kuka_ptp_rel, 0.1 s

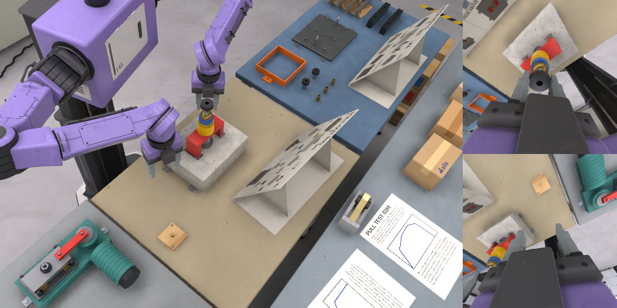R joints 143 69 42 131 -45 -98 119, 380 -259 283, 0 0 -100, -58 -82 0, 62. L joints 102 26 82 115 68 100 172, 380 14 262, 0 0 -100, -91 -42 0, 40. Torso joints 833. Base. Camera 716 -770 1237, -16 54 -82, 91 40 8

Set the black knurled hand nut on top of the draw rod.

R: PTP_REL {A1 0.03, A2 -0.11, A3 0.04, A4 0.07, A5 0.04, A6 0.03, A7 0.12}
L: PTP_REL {A1 -0.32, A2 0.17, A3 -0.25, A4 0.23, A5 -0.30, A6 -0.37, A7 0.23}
L: GRIP(29.9)
